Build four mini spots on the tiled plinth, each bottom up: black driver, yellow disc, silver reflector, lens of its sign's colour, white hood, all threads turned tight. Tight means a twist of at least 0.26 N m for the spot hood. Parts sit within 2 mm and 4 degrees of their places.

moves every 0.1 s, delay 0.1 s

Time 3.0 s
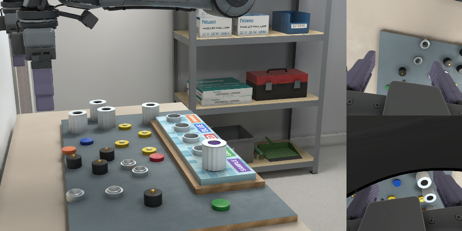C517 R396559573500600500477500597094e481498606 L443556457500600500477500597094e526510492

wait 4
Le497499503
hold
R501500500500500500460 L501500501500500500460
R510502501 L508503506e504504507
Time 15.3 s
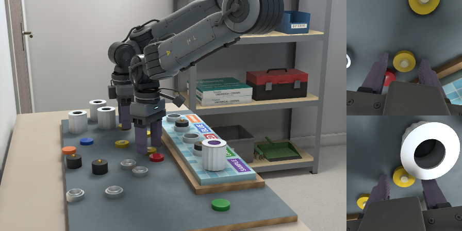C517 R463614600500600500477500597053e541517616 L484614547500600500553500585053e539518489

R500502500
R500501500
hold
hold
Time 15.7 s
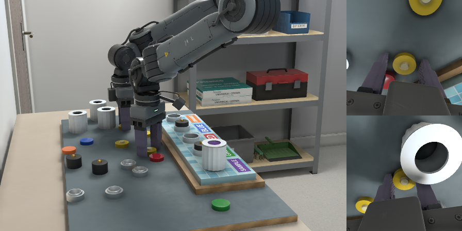C517 R463615600500600500477500597037e540517616 L484615547500600500553500585053e538518489

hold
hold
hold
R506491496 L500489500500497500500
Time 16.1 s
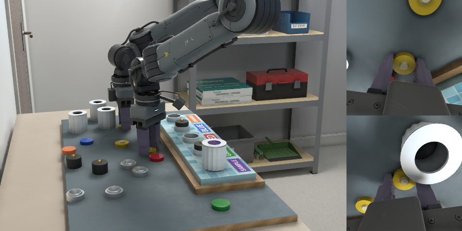C517 R463615600500600500477500597037e540517616 L484615547500600500553500585037e538518489

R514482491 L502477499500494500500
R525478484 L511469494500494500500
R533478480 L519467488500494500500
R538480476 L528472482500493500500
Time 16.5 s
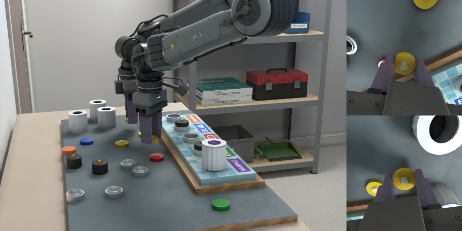C517 R471607595500600500477500597038e548516617 L487604546500600500547500588037e544519485

R539483475 L535481479500493500500
R540485475 L538487476500494500500
R540487475 L539490476500494499500
R540489475 L539494476499493499500
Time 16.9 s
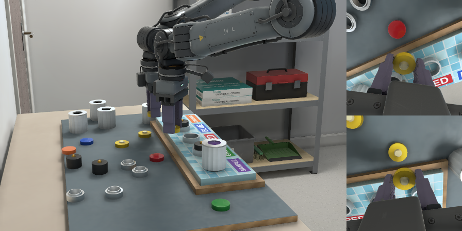C517 R488600584500600500477500597037e559510625 L502596536500600501538500593037e559519474

R539492475 L537497477499493500500
R533496479 L529503481500494500500
R524500485 L519509488500494500500
R513503493 L509509496500496500500
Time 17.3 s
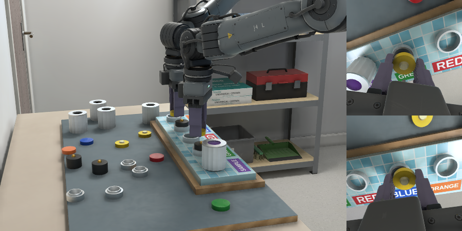C517 R505597573500600500477500597037e557506637 L517597527500600500527500596037e571514460

R505503497 L502505499
hold
L500501500
hold
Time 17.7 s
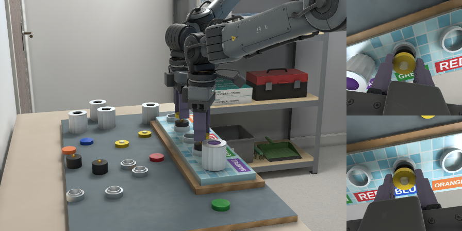C517 R506598573500600500477500597037e557506637 L517598526500600500526500597037e571514460

R500501500
hold
R500504500 L500503500
R500507500 L500507500
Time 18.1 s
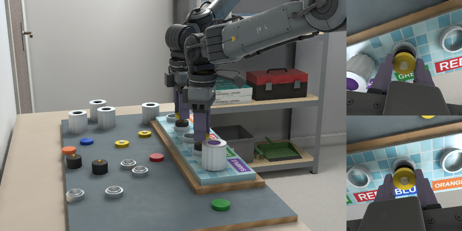C517 R506599573500600500477500597037e557506637 L517599527500600500526500597037e571514460

R500507500 L500507500
R500505501500500500517 L500505500500500500517
R500503501 L500503500
R500502500
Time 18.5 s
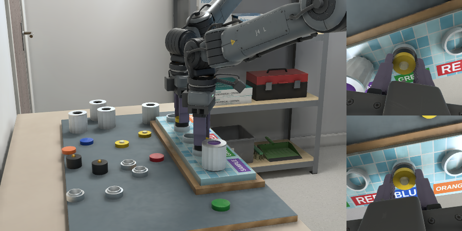C517 R506601573500600500477500597037e557507636 L517601526500600500526500597037e570514460

L500501500
hold
hold
hold
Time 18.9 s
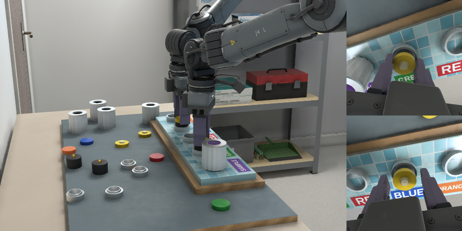C517 R506602573500600500477500597054e557507635 L517601526500600500526500597037e570514460

hold
hold
hold
hold
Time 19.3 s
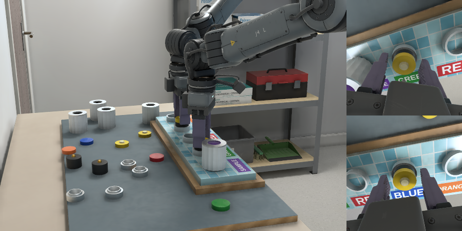C517 R506602573500600500477500597054e557507635 L517601526500600500526500597054e570514460

Re494500506
Re487500511
Re485500513
Re485500512
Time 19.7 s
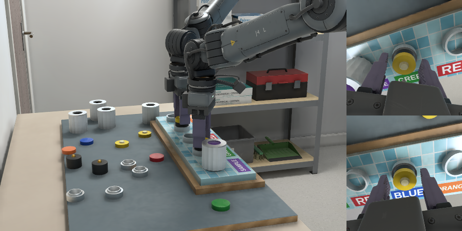C517 R506602573500600500477500597054e554507638 L517601526500600500526500597054e570514460

R499496499e487500510 L500495500
R496486497 L498484499500498500500
R488478491 L490480494500497500500
R476478482 L474486483500496500500
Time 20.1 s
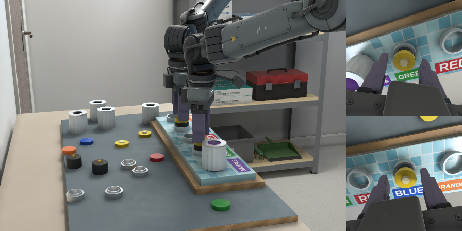C517 R504596571500600500477500597054e549507642 L516596526500600500524500597054e572514460

R465483475 L461495475500496500500
R459490472 L457502472500496500500
R459496471 L458506472500497500500
R459501471 L457507472500497500500
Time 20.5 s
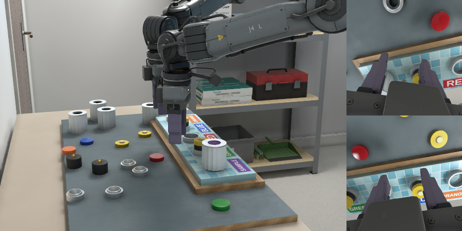C517 R489591561500600500477500597054e546513631 L500596516500600500518500598054e574515468

R459504471 L456507472499496500500
R459506472 L457507472499496500500
R459507472 L457506472500496501500
R460509472 L457507473500496501500
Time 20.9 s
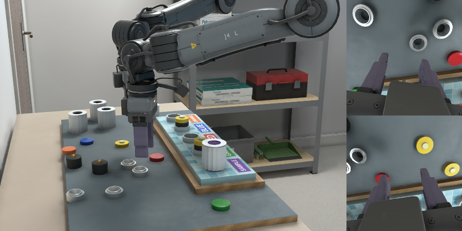C517 R471593549500600500477500597054e534519615 L481599503501600500513500599054e564519476

R460510472 L457508473500497500500
R460512472 L457507472500497500500
R460513472 L457508472500496500500
R461515473 L458509472499496500500
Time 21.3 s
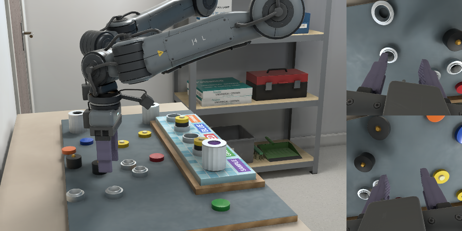C517 R454598536501600500477500597054e518519599 L462602491501600500508500600054e548519478

R464515475 L462511476499496501500
R473514481e465486475 L474514483500496501500
R484512488 L487515491500497500500
R493508496 L496511497
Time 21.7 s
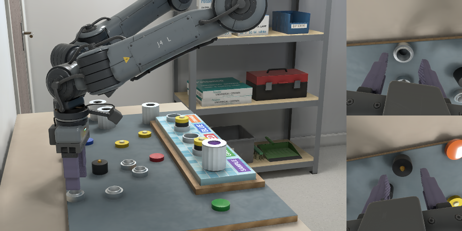C517 R439605526500600500477500597054e500514585 L448608482500600500502500600054e531516476

R498504498 L499505499
L501502500
hold
hold
hold
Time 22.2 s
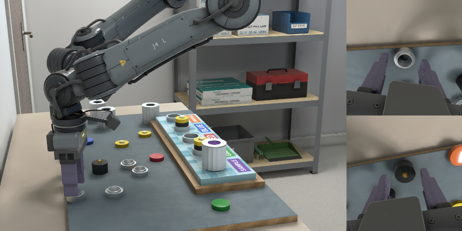C517 R438606525500600500477500597054e497512582 L447610482500600500501500600054e527515476

hold
R500506501 L500506501
R500512501 L500511501
R499512500 L500511501
R499509500 L500508499
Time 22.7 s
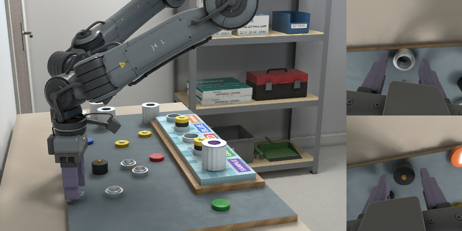C517 R438610526500600500477500597054e495511580 L448613482500600500501500600054e525515476

R500505500 L500505499
hold
hold
R500500500500500500475 L500500500500500500475
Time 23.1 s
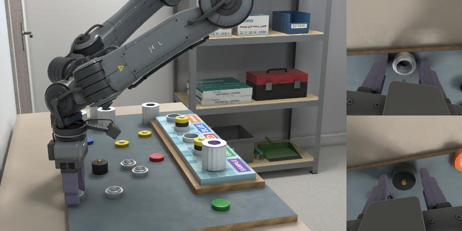C517 R438611526500600500477500597054e494510580 L448615482500600500501500600054e525514476

hold
R500501500
hold
hold
hold
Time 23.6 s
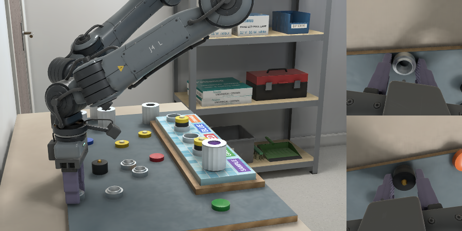C517 R438612526500600500477500597037e494510579 L448615482500600500501500600036e525514476

hold
hold
R507494508 L505492504500500500504
R516488517 L513483509
R527488529 L527480517e537510500
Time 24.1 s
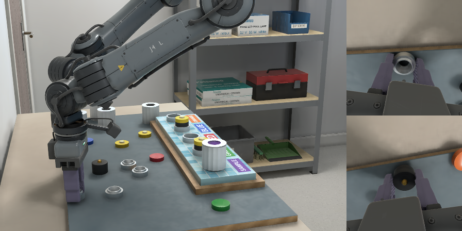C517 R439610527500600500477500597037e496512582 L448613482500600500501500600036e526515476

R532487536 L534480522
R534488540 L538482524
R535490540 L540485526
R535492540 L541488527
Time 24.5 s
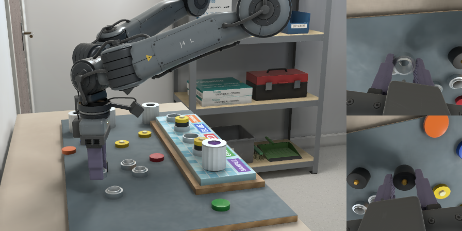C517 R454604543500600500477500597037e519520603 L464604492500600500501500600036e549519477

R535492540 L540489526
R535493540 L540490526
R535493539 L540491526
R535494539 L541492526
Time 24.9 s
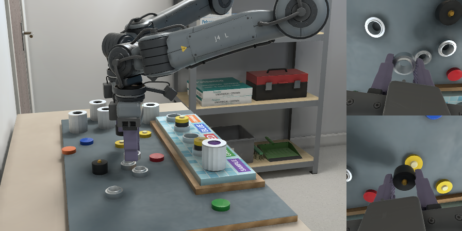C517 R470601561500600500477500597037e537518619 L481599504500600500501500600036e565518476

R534494540 L540492526
R534495540 L540493527
R535496540 L540494526
R535497540 L541496526
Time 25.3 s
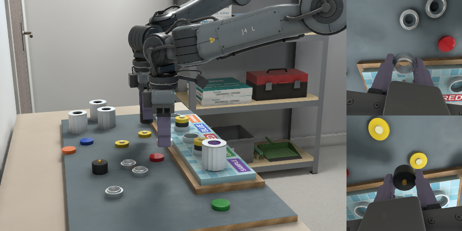C517 R483599576500600500477500597037e550512628 L497596514500600500501500600036e573516471

R534498538e529475526 L540497526
R528500531 L532500521
R519502524 L522502515
R510503512 L512503508
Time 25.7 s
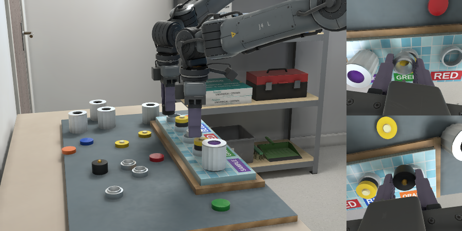C517 R498598592500600500477500597037e563502639 L514595524500600500501500600036e574514462

R505503505 L505503503
R501502501
hold
L500500500
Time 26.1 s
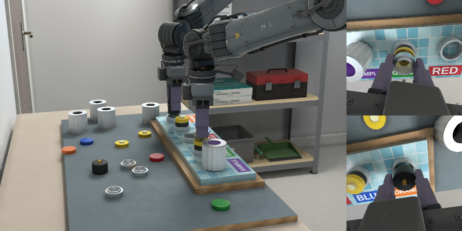C517 R501599596500600500477500597037e565500641 L517596527500600500501500600036e574514461

hold
R500500500
R500504500 L500503500
R500509500 L500506500
R500511500 L500506500
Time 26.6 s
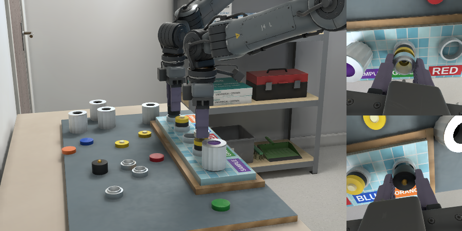C517 R501600596500600500477500597037e564500641 L517597526500600500501500600036e574514462

R500511501500500500517 L500504500500500500518
R500508500 L500503500
L500502500
R500501500 L500501500
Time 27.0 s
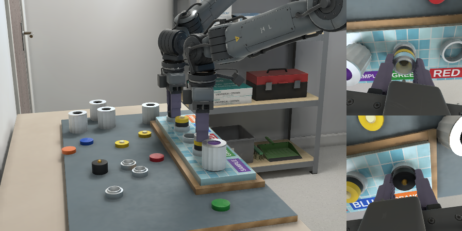C517 R501604596500600500477500597037e563501640 L517599527500600500501500600046e573514462

hold
hold
hold
hold
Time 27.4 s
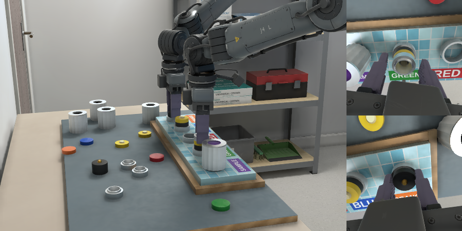C517 R501604596500600500477500597037e563501640 L517599527500600500501500600054e573514462

hold
L500500500
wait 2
R500489499 L490496498
R497480496 L478493496
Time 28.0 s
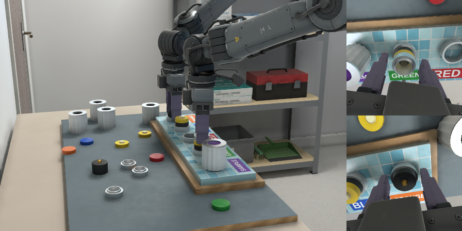C517 R501604596500600500477500597054e563501640 L517599526501600500501500600054e573514463

R486480487 L466495495
R475486478 L457498493
R469495471 L452501492
R468504470 L452503492
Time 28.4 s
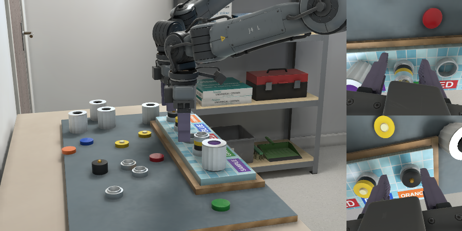C517 R493597589500600500477500597054e559506635 L501597524501600500501500600054e568517472

R468508470 L454504492
R469509470 L454505492
R469510470 L453507492
R469511471 L453508492
